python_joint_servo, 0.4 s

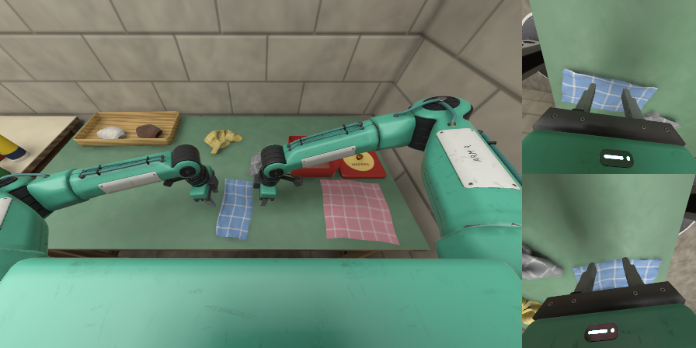R joints 86 23 -110 115 75 -64 6, 438 -6 83, 1 14 -99, -100 0 -1, 50. L joints 58 51 -79 125 69 -82 -18, 432 177 85, -1 -14 -99, 100 0 -1, 50. Torso joints 680. Base. Head 0 54. Camera 128 1 660, 58 0 -81, 0 -100 0
right.servo_j([1.500, 0.397, -1.917, 2.013, 1.315, -1.126, 0.100])
right.gripper.move(0.050)
left.servo_j([1.021, 0.898, -1.382, 2.182, 1.202, -1.433, -0.321])
left.gripper.move(0.050)
torso.move(0.680)
base.move(0.000, 0.000, 0.000)
head.move(0.002, 0.949)

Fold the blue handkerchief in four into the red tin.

right.servo_j([1.489, 0.381, -1.917, 2.000, 1.308, -1.125, 0.118])
right.gripper.move(0.053)
left.servo_j([1.021, 0.898, -1.382, 2.181, 1.204, -1.433, -0.324])
